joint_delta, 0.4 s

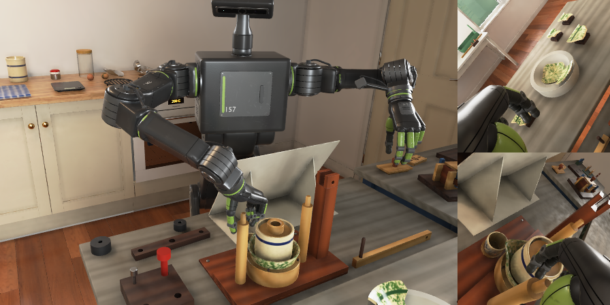R joints 91 29 -105 77 -48 71 93, 463 -81 955, -1 -1 -100, -56 83 0, 41, tips 15 19 124, 24 74 125, 6 75 125, -10 40 64, -22 39 58. L joints 92 87 -77 127 79 -71 34, 410 336 1098, 0 0 -100, -99 14 0, 54, tips 15 -12 124, 24 -81 126, 6 -82 125, -10 -40 66, -22 -39 60. Torso joints 465. Base. Camera 1284 -286 1483, -91 18 -37, 19 98 3

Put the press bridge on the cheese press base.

R509502503505503506507499t500500500i500500500m500500500r500500502l500500501 L500500500500500500500499t500500500i500500500r500500500l500500500
